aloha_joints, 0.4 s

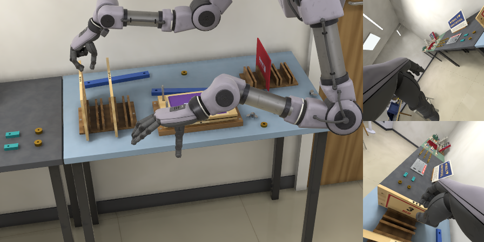R joints 33 -4 65 -4 -65 5, 658 -228 223, -7 4 -100, 100 -3 -7, 20, tips 15 29 124, 22 65 125, 5 64 126, -11 40 66, -27 38 60. L joints -20 18 130 0 -50 0, 432 342 310, 41 23 -89, -91 21 -36, 96, tips 15 12 123, 26 -105 124, 5 -106 125, -16 -106 122, -40 -102 103. Torso joints 658. Base. Camera 428 1551 1264, -4 -81 -59, -100 7 -3
[-0.352, 0.313, 2.270, -0.002, -0.867, -0.002, 1.00, 0.015, 0.012, 0.123, 0.026, -0.105, 0.124, 0.005, -0.106, 0.125, -0.016, -0.106, 0.122, -0.040, -0.102, 0.103, 0.583, -0.075, 1.128, -0.067, -1.135, 0.082, 0.21, 0.015, 0.029, 0.124, 0.022, 0.065, 0.125, 0.005, 0.064, 0.126, -0.011, 0.040, 0.066, -0.027, 0.038, 0.060, 0.658, 0.000, 0.000, 0.000]

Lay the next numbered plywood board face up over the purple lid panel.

[-0.352, 0.314, 2.270, 0.000, -0.868, -0.001, 1.00, 0.015, 0.012, 0.123, 0.026, -0.105, 0.124, 0.005, -0.106, 0.125, -0.016, -0.106, 0.122, -0.040, -0.102, 0.103, 0.642, -0.074, 1.005, -0.022, -0.999, -0.057, 0.21, 0.015, 0.029, 0.124, 0.022, 0.065, 0.125, 0.005, 0.064, 0.126, -0.011, 0.040, 0.066, -0.027, 0.038, 0.060, 0.658, 0.000, 0.000, 0.000]
